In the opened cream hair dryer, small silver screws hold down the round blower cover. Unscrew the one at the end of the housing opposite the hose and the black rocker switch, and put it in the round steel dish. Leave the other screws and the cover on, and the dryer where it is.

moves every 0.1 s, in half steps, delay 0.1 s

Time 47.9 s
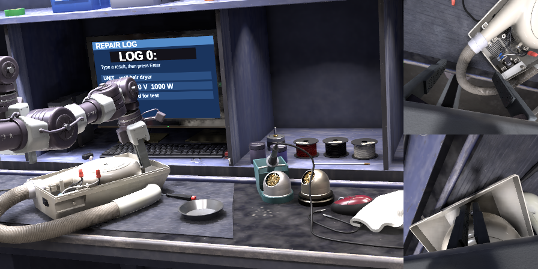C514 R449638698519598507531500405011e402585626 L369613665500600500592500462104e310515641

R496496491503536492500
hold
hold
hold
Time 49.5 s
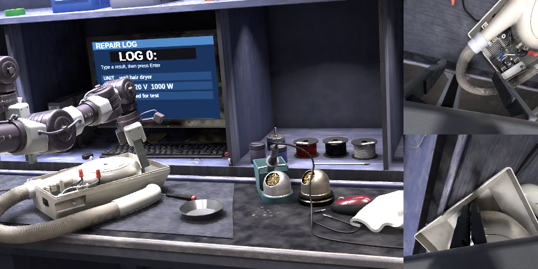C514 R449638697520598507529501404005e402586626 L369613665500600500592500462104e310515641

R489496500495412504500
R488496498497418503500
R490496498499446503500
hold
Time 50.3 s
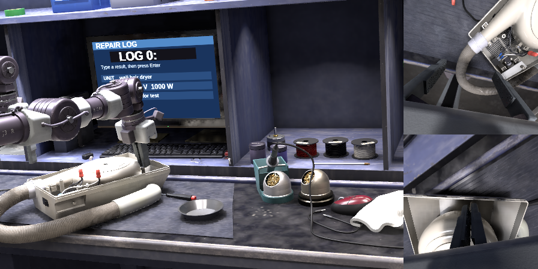C514 R448638699510599512578500438005e406579625 L369613665500600500592500462104e310515641

hold
hold
R494496492502518499500
R495496489501548497500
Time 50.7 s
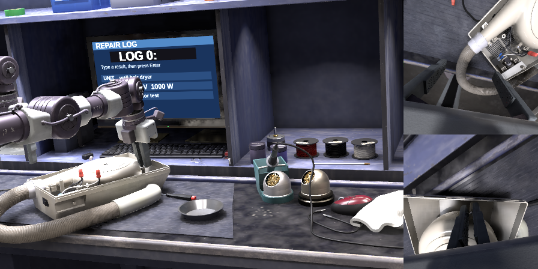C514 R449638699510599512578500437011e406578625 L369613665500600500592500462104e310515641

R496498486503574497500
R497498488504584494500
R499498487505586491500
R499494487506586489500
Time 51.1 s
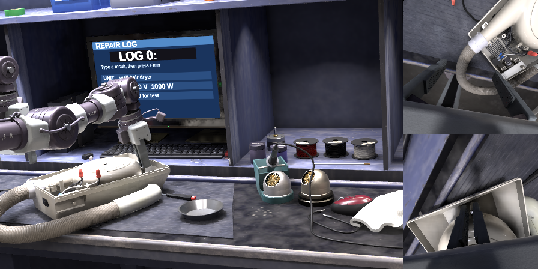C514 R449638698518598508539500408011e403584626 L369613665500600500592500462104e310515641

R496494486506566489500
R495496489503534492500
R496498491
hold
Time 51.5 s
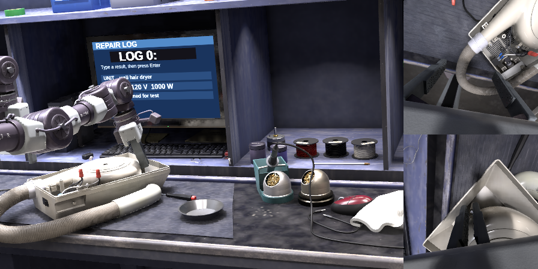C514 R449637697525597503501502400011e400586627 L369613665500600500592500462104e310515641

R495496493500500500500
hold
R495496493500500500489
R495498493
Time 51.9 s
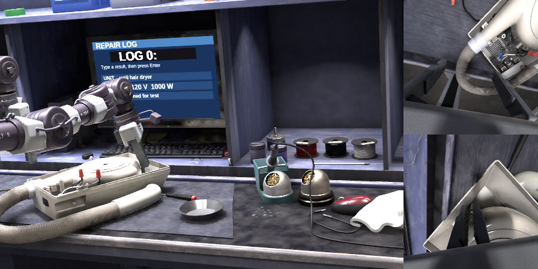C514 R450637697525597502501502400011e400585628 L369613665500600500592500462104e310515641

hold
hold
hold
hold
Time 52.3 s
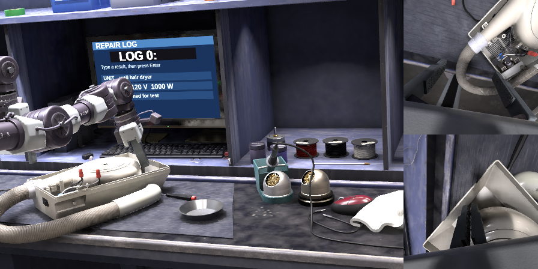C514 R450637697525597502501502400005e400585628 L369613665500600500592500462104e310515641

R494496496500494500500
R493498499498466505500
R491498500496436511500
R492498501496420511500
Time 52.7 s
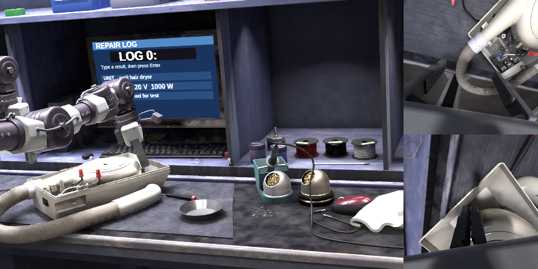C514 R450638697522597504516501401005e400585627 L369613664500600500592500462104e310515641

R491498500494414507500
R491498500495414504500e521460493
R488498498497418503500e520452496
R492498497499446503500e512460497
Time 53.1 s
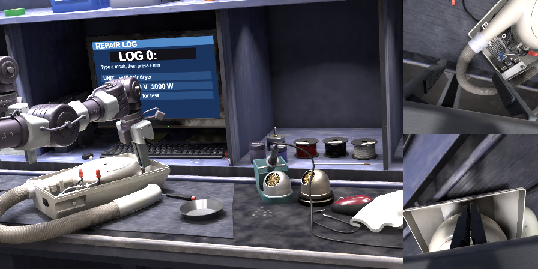C514 R449638698514599510562500421005e404583625 L369613664500600500592500462104e310515641

R493498494
hold
hold
hold
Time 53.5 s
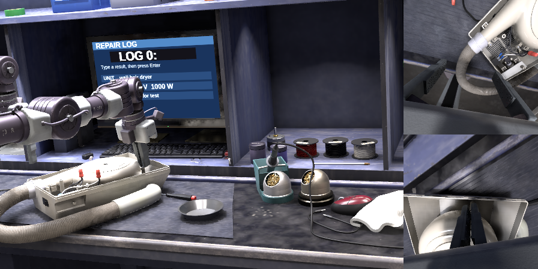C514 R448638699510599512579500438005e406578625 L369613665500600500592500462104e310515641

R495498493502500499510
R495498493502500499505
hold
hold
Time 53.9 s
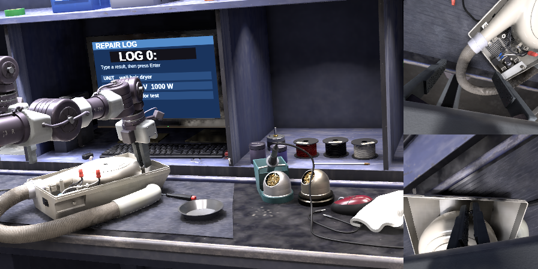C514 R448638699510599513579500438011e406579625 L369613665500600500592500462104e310515641

R494496492499518498500
R495496489501550497500
R497496488503574497500
R497498488505584496500
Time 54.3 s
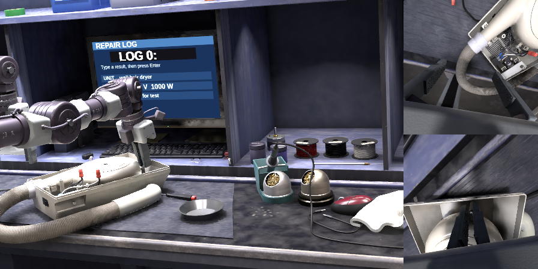C514 R449638698513599511564500423011e405581625 L369613665500600500592500462104e310515641

R499496487505586491500
R498496486506586489500
R497496488506566489500
R496496491503536492500
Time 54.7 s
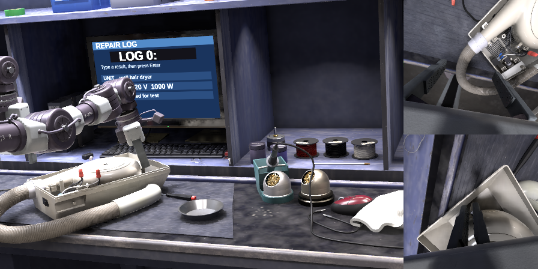C514 R450637697523597504510502401011e401586627 L369613665500600500592500462104e310515641

hold
hold
hold
R493496494500498500489
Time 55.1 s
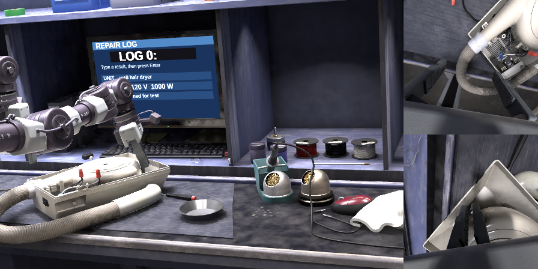C514 R450637697525597503501502400011e400586627 L369613665500600500592500462104e310515641

R493496494
hold
hold
hold
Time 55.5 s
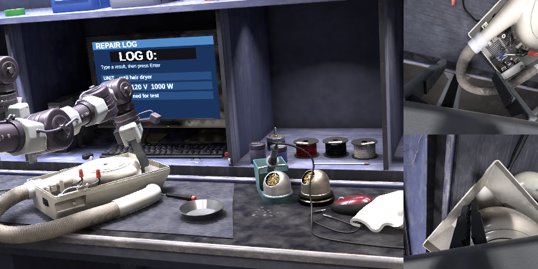C514 R450637697525597503502502400006e400586627 L369613664500600500592500462104e310515641

hold
hold
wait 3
R496496495
hold
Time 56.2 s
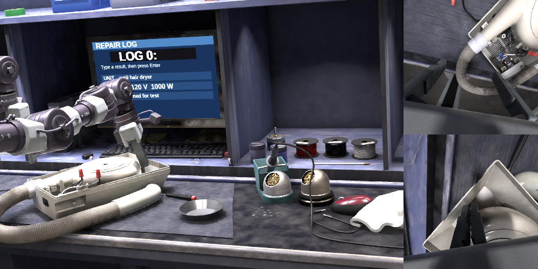C514 R450637697525597503502502400005e400586627 L369613665500600500592500462104e310515641

hold
hold
R495498498498468505500
R492498501496434511500
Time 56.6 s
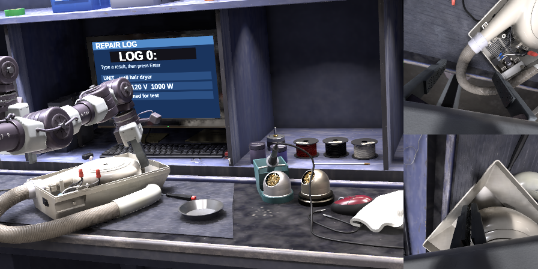C514 R450637697525597503502502400005e400586627 L369613664500600500592500462104e310515641

R493498503494416511500
R492498501494414507500
R490498502495412504500
R490498502497418503500
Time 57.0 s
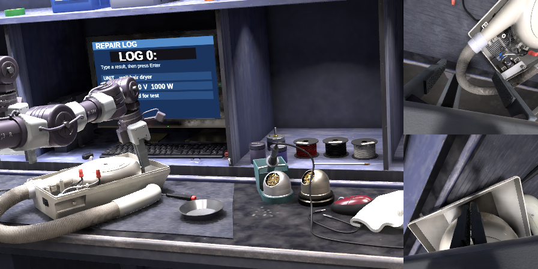C514 R449638698516598509549500413005e404583626 L369613664500600500592500462104e310515641

R491498500499446503500e506476498
Re501502497
Re499504498
hold
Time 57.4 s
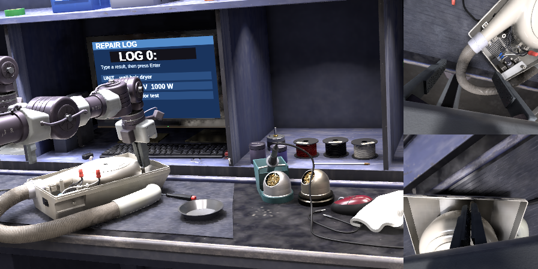C514 R448638699510599512578500437005e405578625 L369613664500600500592500462104e310516641

hold
R495498493
hold
hold
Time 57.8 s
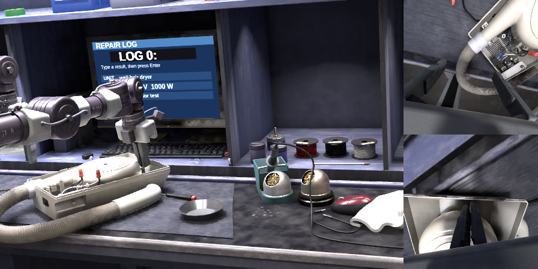C514 R448638699510599512579500438005e406578625 L369613664500600500592500462104e310516641

hold
R495498493500500500510
R495498493500500500505
hold
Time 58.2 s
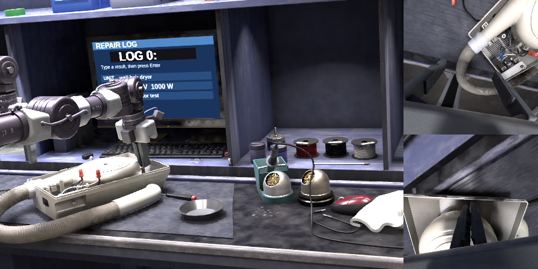C514 R448638699509599512579500438007e406578625 L369613664500600500592500462104e310516641

R492496492
R492494492501512497500
R496496491503542497500
R497498488503570497500
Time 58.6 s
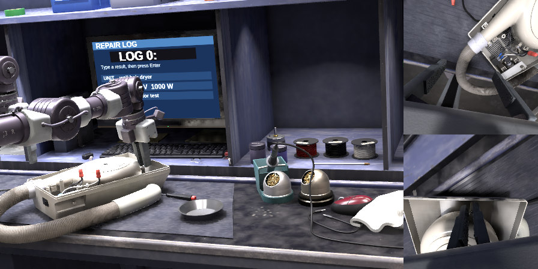C514 R449637699511599512575500434011e406579625 L369613665500600500592500462104e310516641

R499498487505584496500
R499496487506586493500
R498496486506586489500
R497496488505572487500
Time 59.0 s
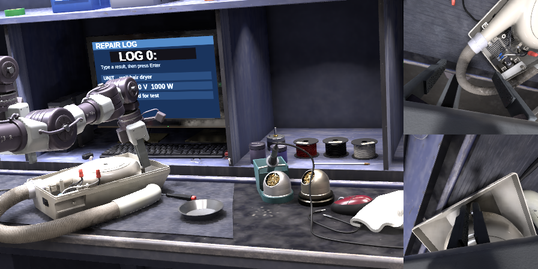C514 R449637698519598507527501404011e402585626 L369613665500600500592500462104e310516641

R495496489502540490500
R497496493500514496500
hold
R495496493
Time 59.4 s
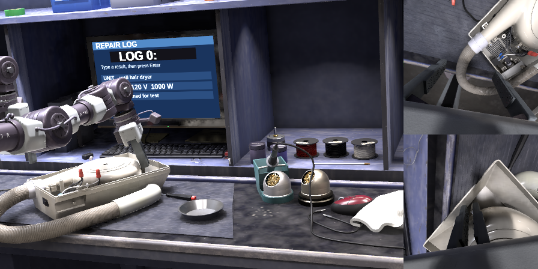C514 R450637697526597502501502400011e399585628 L369613665500600500592500462104e310516641

hold
hold
hold
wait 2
R494498492
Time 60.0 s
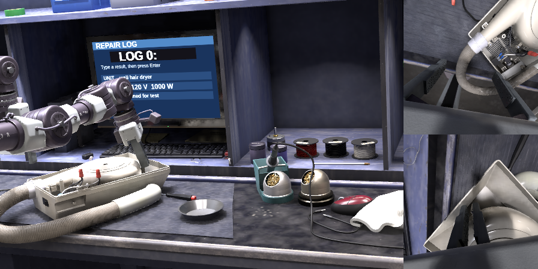C514 R450637697526597502501502400011e399585628 L369613665500600500592500462104e310516641

hold
hold
hold
R495496493500500500489
hold
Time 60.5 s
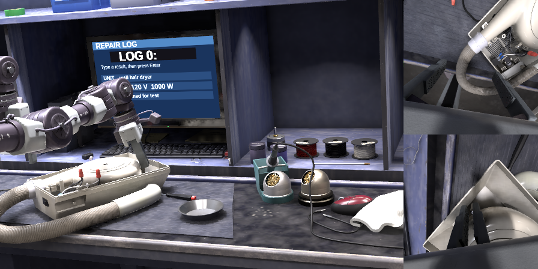C514 R450637697526597502501502400011e399586628 L369613665500600500592500462104e310516641

hold
hold
hold
hold
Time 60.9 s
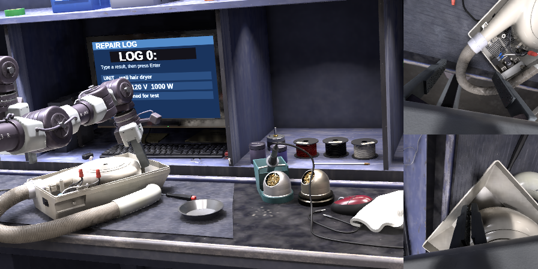C514 R450638697525597502501502400006e399585628 L369613664500600500592500462104e310516641

R494496496501488502500
R493498499499458507500
R492498501496430511500
R492498501493416509500
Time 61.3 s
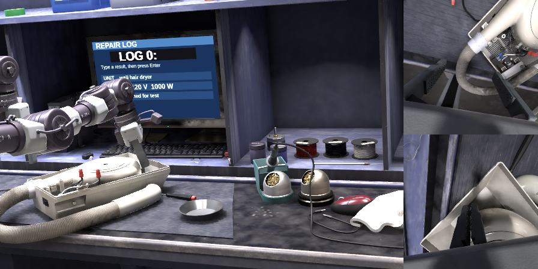C514 R450638697523597504513502401005e400587627 L369613665500600500592500462104e310516641

R491498500494414507500
R491498500495414504500
R490496498499426503500
R491496495501456502500
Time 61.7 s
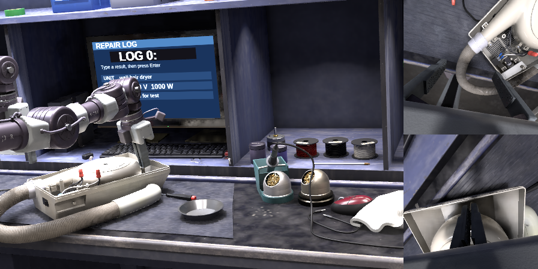C514 R449638698513599511565500424005e404583625 L369613665500600500592500462104e310516641

R493496494500484500500
hold
hold
R495496493500500500510
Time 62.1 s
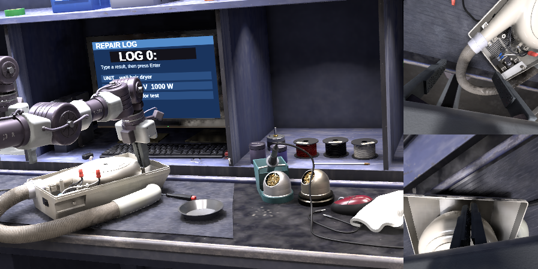C514 R448638699510599513579500438005e406581625 L369613665500600500592500462104e310516641

R495496493500500500505
hold
hold
R494498492500502500500
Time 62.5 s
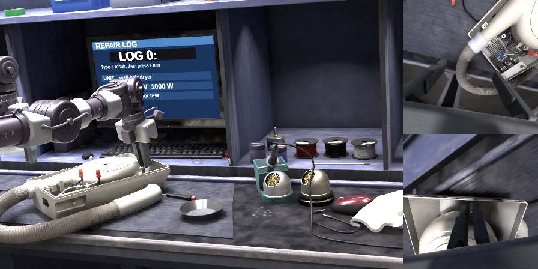C514 R449638699510599513579500438011e406580625 L369613665500600500592500462104e310516641

R495498489502526499500
R497496488503558497500
R497498488503580497500
R497496488504586494500
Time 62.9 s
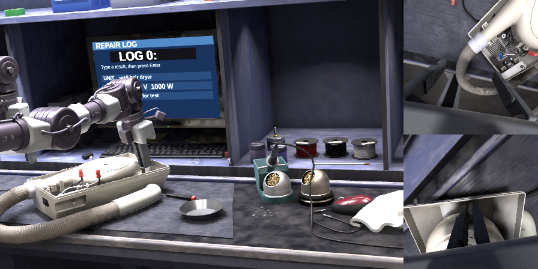C514 R449638698514598511561500421011e405584625 L369613664500600500592500462104e310516641

R499496487505586491500
R496496486506582489500
R497494488504558489500
hold
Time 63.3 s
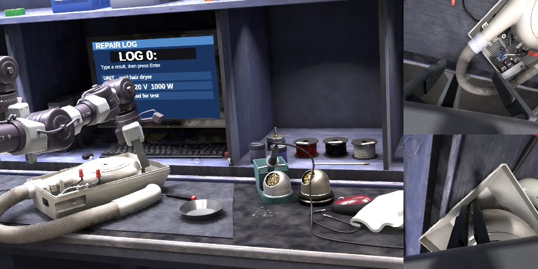C514 R449637697523597504507502400011e401586627 L369613665500600500592500462104e310516641

R497496493501506497500
hold
hold
hold
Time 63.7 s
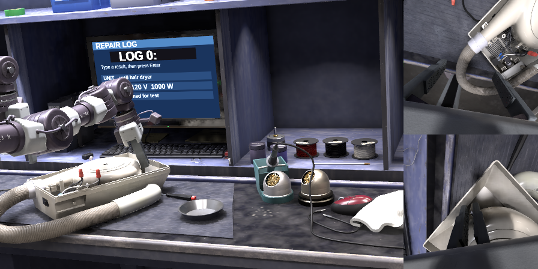C514 R450637697525597503501503400011e400587628 L369613664500600500592500462104e310516641

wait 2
R494498496
hold
R494496496
hold
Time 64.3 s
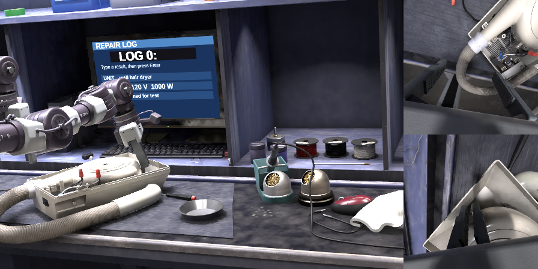C514 R450637697525597503501502400011e399586628 L369613665500600500592500462104e310516641

hold
hold
R495498493500500500489
hold
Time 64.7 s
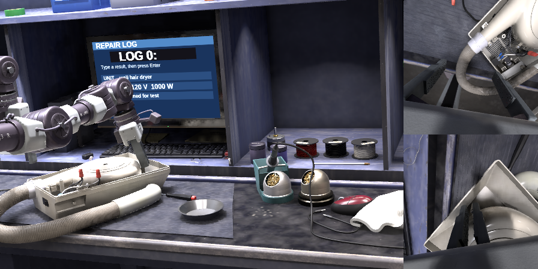C514 R450637697525597503501502400011e399585628 L369613665500600500592500462104e310516641

hold
hold
hold
hold
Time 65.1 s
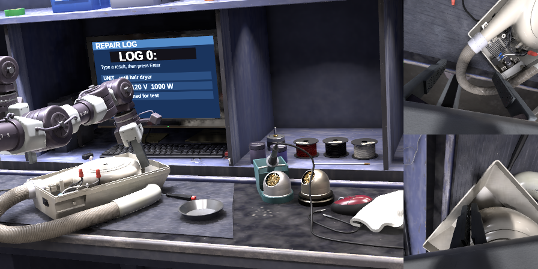C514 R450638697525597502501502400006e399585628 L369613664500600500592500462104e310516641

R494496496500488500500
R493496499498458505500
R492496501496428511500
R490496502494416511500
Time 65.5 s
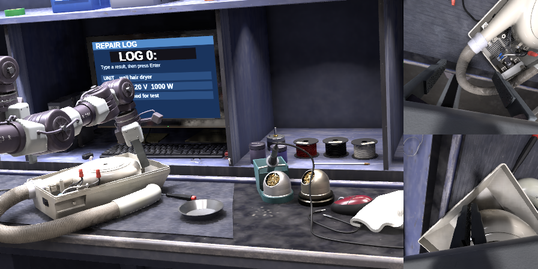C514 R450638697522597505519501402005e400587627 L369613665500600500592500462104e310516641

R490496502494414507500
R489496500497414503500
R491496500499424503500
R492496497499454503500e510462498
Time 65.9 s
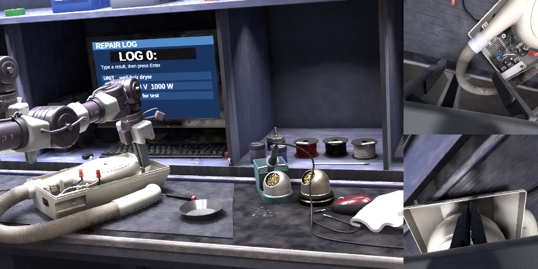C514 R449638699512599512570500429005e404584625 L369613664500600500592500462104e310516641

hold
hold
hold
R495498493
hold
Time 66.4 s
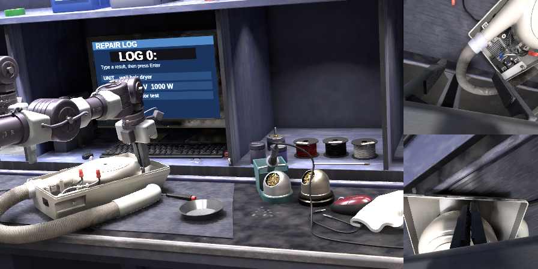C514 R448638699509599512579500438005e406579625 L369613665500600500592500462104e310516641

hold
hold
R495498493500500500510
R495498493500500500505
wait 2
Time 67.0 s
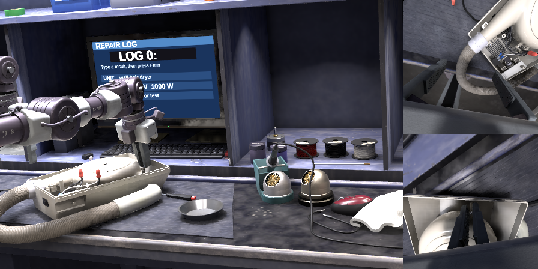C514 R448638699509599512579500439014e406579625 L369613665500600500592500462104e310516640

hold
R493496490501522497500
R497494488503554497500
R499496487503576497500
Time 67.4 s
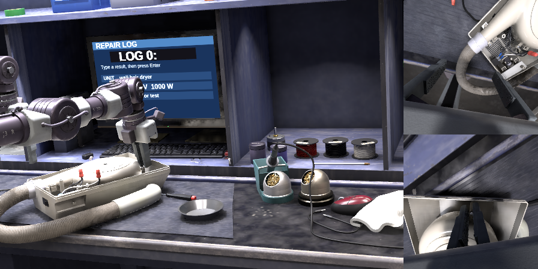C514 R449638699510599512576500435011e405580625 L369613664500600500592500462104e310516641

R499496487504584494500
R496496486505586491500
R496498486508584488500
R497496488506564489500
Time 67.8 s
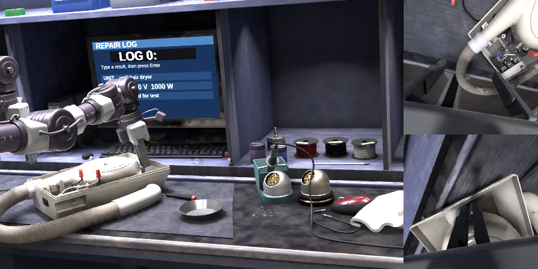C514 R449638697519598507530501405011e402586626 L369613665500600500592500462104e310516641

R498498490501532493500
hold
hold
hold
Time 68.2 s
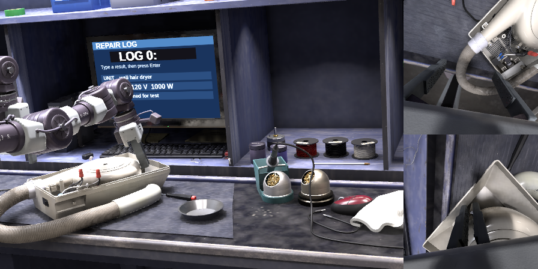C514 R450638697525597502501502400011e400586628 L369613665500600500592500462104e310516640

R493496494500500500489
hold
hold
hold
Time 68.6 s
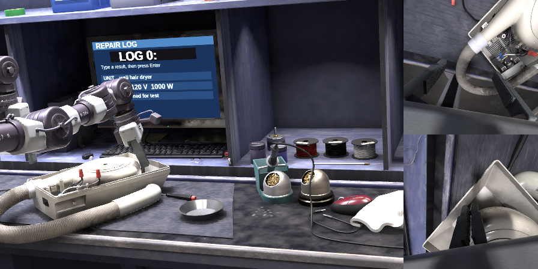C514 R450638697525597502501502400006e399586628 L369613664500600500592500462104e310516640

hold
hold
R494496496500492500500
R493496499498464505500
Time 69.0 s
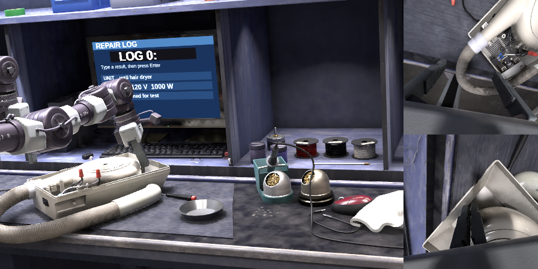C514 R450638697525597502502502400005e399586628 L369613665500600500592500462104e310516640

R491498500496434511500
R492498501496418511500
R491498500494416507500
R491496500495414504500
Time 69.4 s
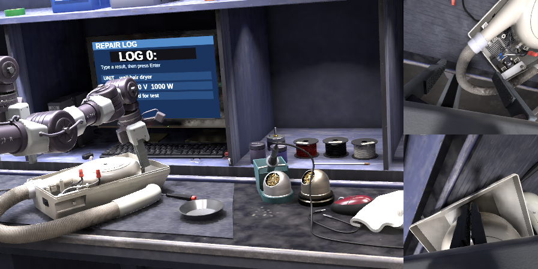C514 R449638698517598509545501411005e402587626 L369613665500600500592500462104e310516641

R490496498497422503500
R492496497499452503500
R493496494500480500500
R495496493
